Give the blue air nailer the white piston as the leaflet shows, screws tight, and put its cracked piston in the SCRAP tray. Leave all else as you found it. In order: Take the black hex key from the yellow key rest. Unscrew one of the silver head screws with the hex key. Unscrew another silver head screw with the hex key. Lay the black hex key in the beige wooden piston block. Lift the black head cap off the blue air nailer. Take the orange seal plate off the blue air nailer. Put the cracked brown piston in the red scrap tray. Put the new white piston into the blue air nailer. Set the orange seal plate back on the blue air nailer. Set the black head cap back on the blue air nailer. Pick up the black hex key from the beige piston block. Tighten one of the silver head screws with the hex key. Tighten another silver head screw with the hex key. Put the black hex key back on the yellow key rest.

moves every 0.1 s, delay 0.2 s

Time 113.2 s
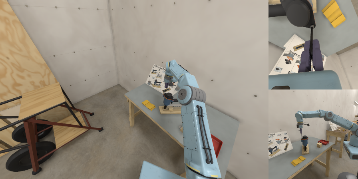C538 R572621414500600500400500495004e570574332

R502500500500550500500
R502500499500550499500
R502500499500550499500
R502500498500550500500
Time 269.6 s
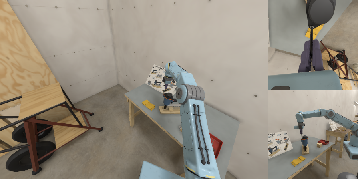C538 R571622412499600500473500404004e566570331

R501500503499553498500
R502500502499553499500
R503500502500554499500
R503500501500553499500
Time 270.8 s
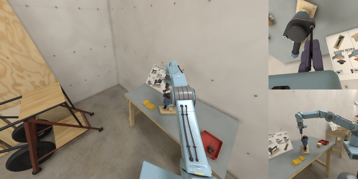C538 R574622414500600500456500590004e560574333

R501500497500553500500
R500500497500553500500
R500500497500554500500
R499500497500554500500
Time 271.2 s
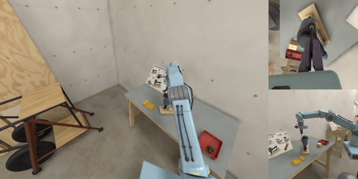C538 R574622412500600500544500590004e555573333

R498499497500553500500
R498499498500554499500
R498499498500554499500
R498499499500553500500
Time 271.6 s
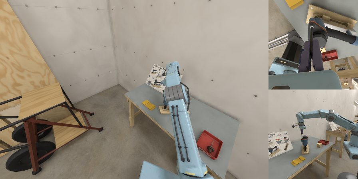C538 R573623411500600500592500540004e552573333

R498497499501538500500
R499495500501515499500
R501494500500487499500
R503498501500463500500
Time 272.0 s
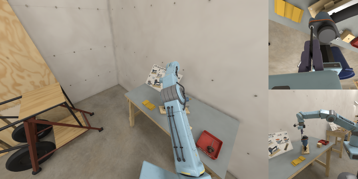C538 R572622411500600500597500477004e548574333

R503500501500450501500
R502500501500446501500
R501500503500446501500
R502500503499447500500
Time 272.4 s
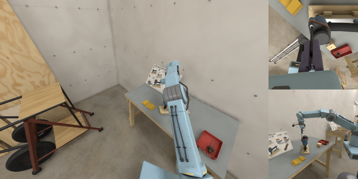C538 R573621411500600500594500533004e550572333

R501500503499447500500
R500500503500447501500
R500500503500448501500
R499500502500448500500
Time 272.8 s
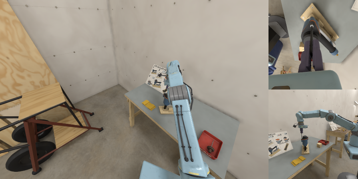C538 R574621412500600500541500591004e555573333

R498501502500447500500
R498500502500447500500
R498500502500448500500
R498500502500448501500
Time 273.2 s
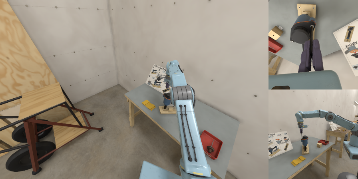C538 R574621413500600500465500594004e559573333

R497500501500447501500
R497500500500447500500
R497500500500448500500
R497500499500447500500
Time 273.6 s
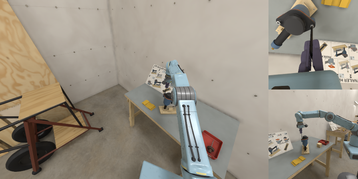C538 R573621414500600500409500541004e561574333

R498500499500447501500
R498499498500448501500
R498500498500448501500
R498500498501447501500
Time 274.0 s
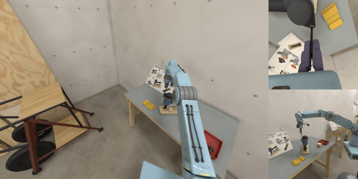C538 R572621414500600500407500464004e563573333

R499500497501447501500
R500499497500447500500
R500500497500448500500
R500500497500447501500
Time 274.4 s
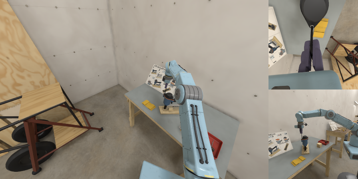C538 R571621412500600500460500408004e565571331

R502500497500456501500
R501500499500473500500
R500501500500487500500
R500502500
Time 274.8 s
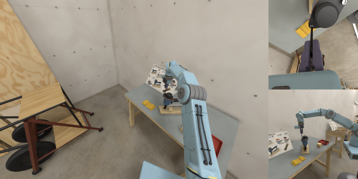C538 R571621411500600500528500404004e568569330

R501503500
R500504500
R500504500
hold
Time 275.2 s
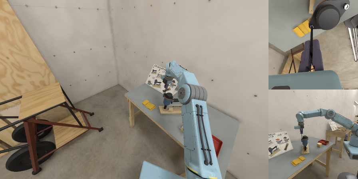C538 R571622411500600500535500406004e568569330

hold
R500500501500521500500
R499500502500543500500
R499500503500552499500
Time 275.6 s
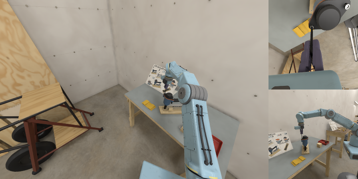C538 R571622411500600500531500405004e568569330

R500500503500554498500
R500500503500554499500
R501500503500554499500
R501500503499554498500
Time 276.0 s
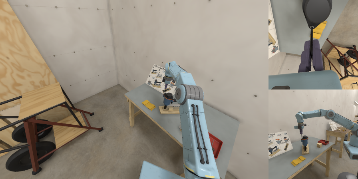C538 R571622412499600500455500411004e566570331

R502500503499554498500
R503500502500554499500
R503500501500554499500
R503500501500554499500
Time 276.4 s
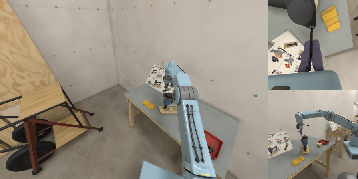C538 R572622414500600500404500471004e563573333

R503500500500553499500
R503500500500552499500
R503500499500552499500
R503500498500552499500e492500501
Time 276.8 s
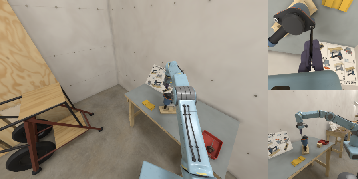C538 R573623414500600500418500557004e561574333

R503500498500552499500
R502500498500551499500
R502500497500551500500
R501500497500552500500
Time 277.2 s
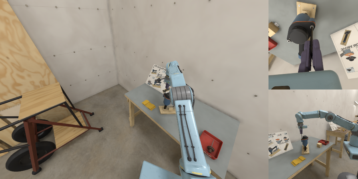C538 R574622413500600500473500596004e558574333

R501500497500553500500
R500500497500554499500
R499500497500554499500
R499500497500555499500
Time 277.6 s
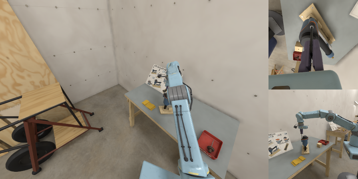C538 R574623412500600500549500587004e555573333

R498499497501555500500
R498499498501554500500
R498498499500545499500
R499496500
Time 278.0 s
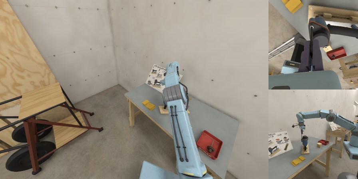C538 R573623411500600500597500524004e550573333

R501494500501496500500
R502495501501473501500
R502499501500458501500
R502501502499451500500
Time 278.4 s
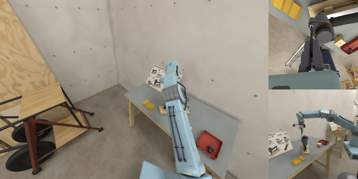C538 R573621411500600500599500513004e550573333

R502500502499448500500
R502500503500448501500
R501500503500448501500
R500500502500449500500
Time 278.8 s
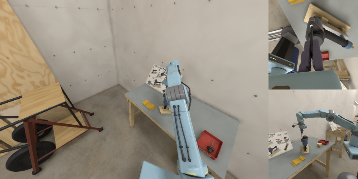C538 R574621412500600500563500578004e555572333

R499501503500448500500
R499500503500448501500
R499500503499448501500
R498500502500447500500
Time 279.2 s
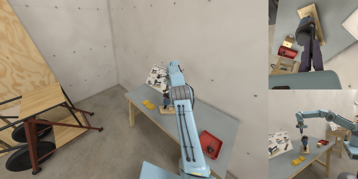C538 R574621413500600500501500600004e557573333

R497501502500448500500
R497499501500448500500
R497500501500448501500
R497500501500448501500
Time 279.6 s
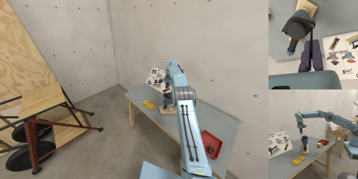C538 R573621414500600500430500571004e560574334

R498500500500454500500
R498501500501469500500
R499500500501485500500
R500501500500495500500
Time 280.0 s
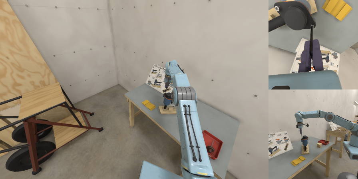C538 R572621414500600500400500508004e562575333

R500504500
R499504500
R500504499500500500500
R500503500
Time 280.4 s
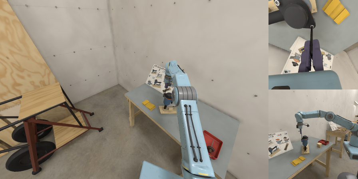C538 R572622414500600500400500500004e562574333

hold
hold
R501500500500508500500
R501500500500517500500
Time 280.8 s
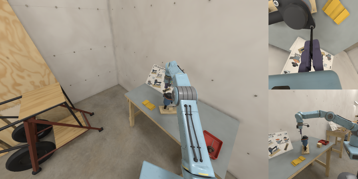C538 R572623414500600500400500500004e562574333

R501500500500521499500
R501500500499521499500
R501500500499521500500
R502500500500521500500
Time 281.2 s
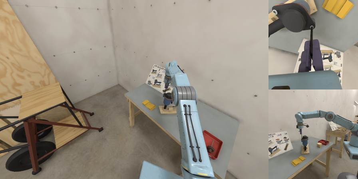C538 R572623414500600500403500524004e561574333

R502500500500521500500
R501500500500521500500
R501500500500521499500
R501500499500521499500
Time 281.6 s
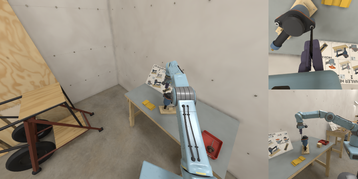C538 R573623414500600500416500554004e561575334

R501500499500521500500
R502500499500520500500
R501500499500520500500
R501500499500521500500
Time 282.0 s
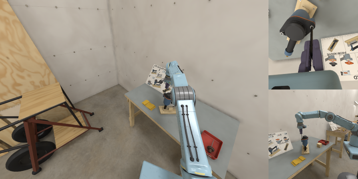C538 R573623414500600500437500577004e560574334

R501500499500521500500
R501500499499521500500
R501500499499522500500
R501500499500521500500e493500501
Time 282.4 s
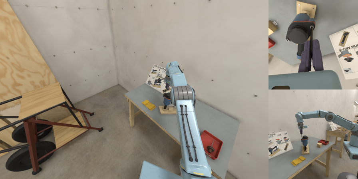C538 R574623413500600500467500595004e559574333

R501500499500521500500
R500500500500497500500
hold
hold
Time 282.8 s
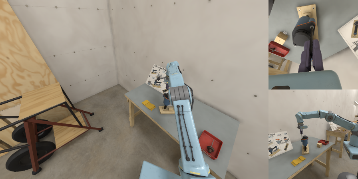C538 R574623413500600500490500600004e557574334

hold
hold
R500500500500507499500
R500499499500514499500
R500499499500516499500
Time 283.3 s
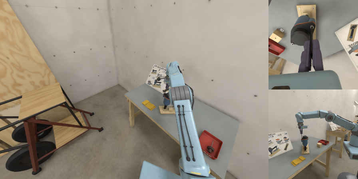C538 R574623413499600500481500598004e558574334

R500499499500517500500
R500500499500518500500
R500500499500517500500
R500500499500510500500
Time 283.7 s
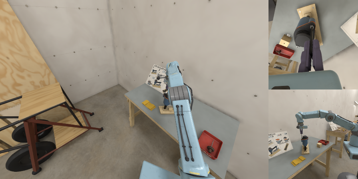C538 R574623413500600500506500600004e556574333

R500500500500505500500
hold
hold
R500499501500488501500
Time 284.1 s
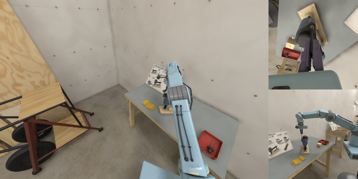C538 R574623413501600500518500598005e555574333

R500499501500477501500
R500499501500482500500
hold
hold
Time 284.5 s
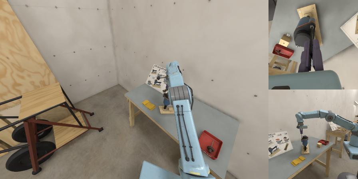C538 R574623413500600500498500600004e556574333

hold
R500497500
R500494500
R500493500500499500500
R499494499500498500500
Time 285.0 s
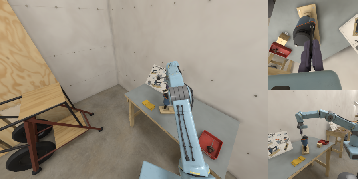C538 R574622413500600500495500600004e557574333

R497496497500492500500
R494497494500483500500
R490497490499473500500
R487497487499465501500
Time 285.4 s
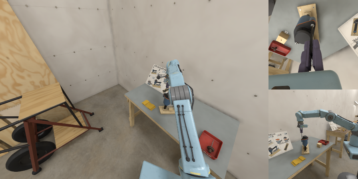C538 R573620412500600500490500599004e557572333

R488497483500459501500
R492498480500455500500
R497498478500454500500
R502499478499455501500
